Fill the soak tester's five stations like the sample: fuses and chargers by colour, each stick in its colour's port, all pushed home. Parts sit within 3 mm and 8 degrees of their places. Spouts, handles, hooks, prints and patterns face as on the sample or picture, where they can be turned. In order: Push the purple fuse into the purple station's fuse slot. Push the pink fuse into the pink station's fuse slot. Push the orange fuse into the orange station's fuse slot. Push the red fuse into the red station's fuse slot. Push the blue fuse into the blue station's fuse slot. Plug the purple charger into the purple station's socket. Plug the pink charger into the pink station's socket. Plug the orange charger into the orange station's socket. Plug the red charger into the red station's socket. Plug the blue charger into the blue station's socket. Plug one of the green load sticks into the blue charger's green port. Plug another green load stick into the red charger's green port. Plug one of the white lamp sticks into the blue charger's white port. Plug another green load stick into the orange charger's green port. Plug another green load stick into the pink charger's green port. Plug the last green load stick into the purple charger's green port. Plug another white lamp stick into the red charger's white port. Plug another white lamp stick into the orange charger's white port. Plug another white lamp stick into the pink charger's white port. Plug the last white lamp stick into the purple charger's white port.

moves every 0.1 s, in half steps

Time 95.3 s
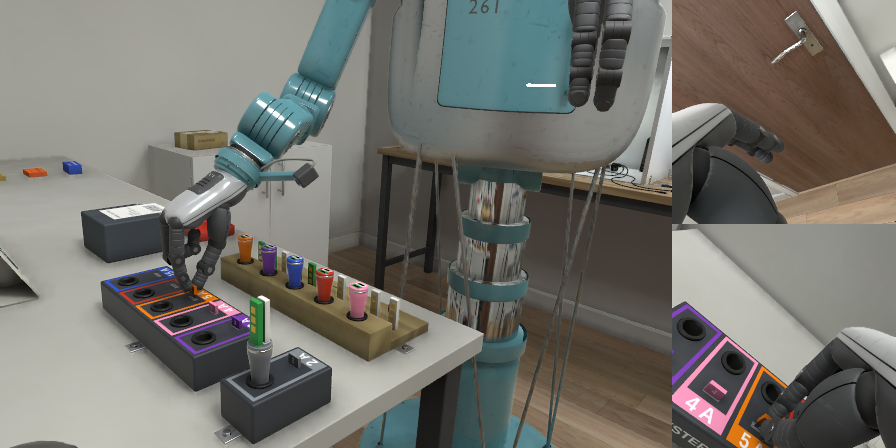C515 R458559396492599493423489437000t515540624i516554625m507545562e487510488 L552497359500600500540500592096t515512623i521394624m504394625e632465368

hold
hold
R500502500
R500504500
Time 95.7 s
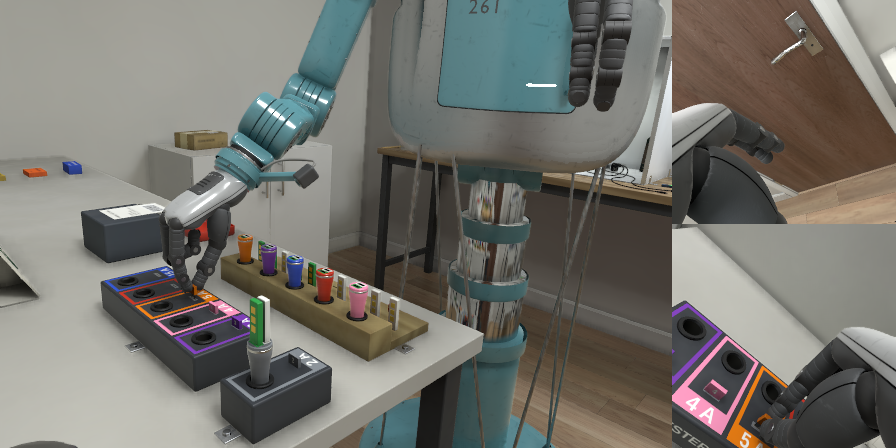C515 R458559396492599493423489437000t515540624i516554625m507545562e488510488 L552497359500600500540500592096t515512623i521394624m504394625e632465368

R500506500
R500508500
hold
hold
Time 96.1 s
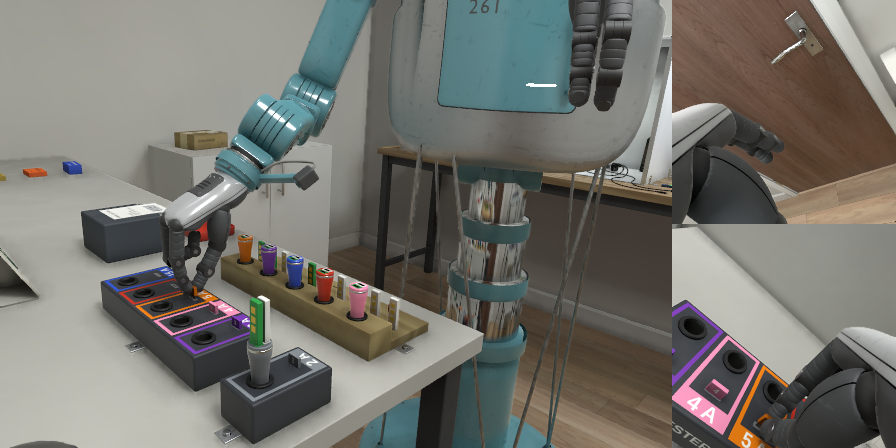C515 R458560396491599493423489437000t515540624i516554625m507545562e488510488 L552497359500600500540500592096t515512623i521394624m504394625e632465368

R500508503
R501512504
hold
hold
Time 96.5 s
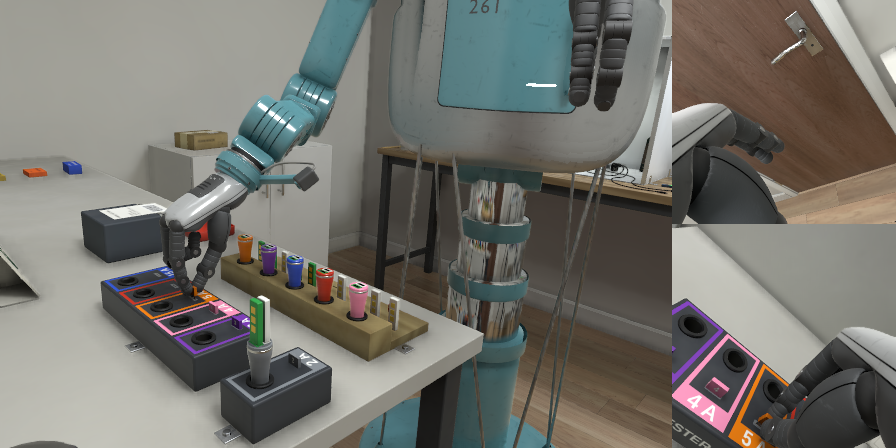C515 R458560396491599493423489437000t515540624i516554625m507545562e488510488 L552497359500600500540500592096t515512623i521394624m504394625e632465368

hold
Rt503517494i504481491m500500501
R501510502t504527487i506471484
R500514500507500493500t505530485i507469481
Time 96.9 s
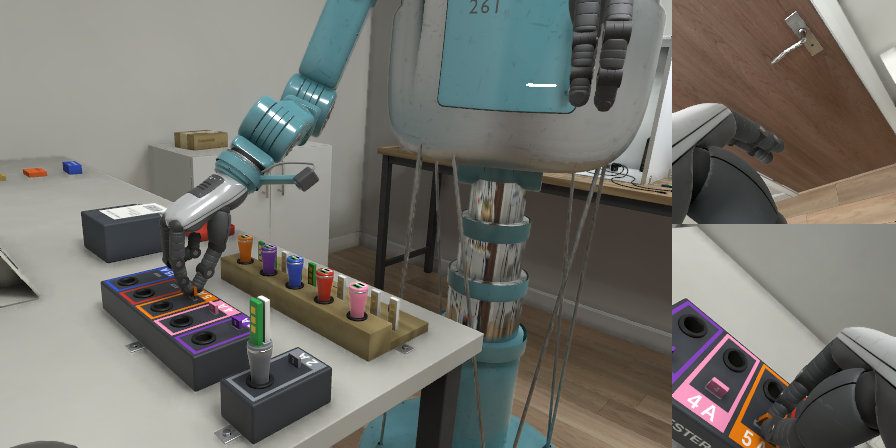C515 R458560396492599493423489437000t515541623i516553625m507545563e488510488 L552497359500600500540500592096t515512623i521394624m504394625e632465368

R500516500512500489500
R500520503510500490500
R502524503m500500499
R505528506
